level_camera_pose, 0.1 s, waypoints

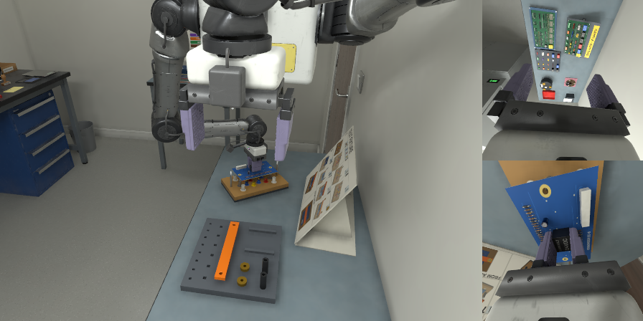R 55 680 1142, 0 100 -1, -42 1 91, 25. L -4 173 351, 0 100 0, 97 0 -24, 94. Base. Camera 779, 0 50 87, 100 0 0
R514670535500600499458501591025 L499543338500600500597500476094 B500500500

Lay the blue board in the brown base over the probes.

R514673536500600499459501591015 B501500500
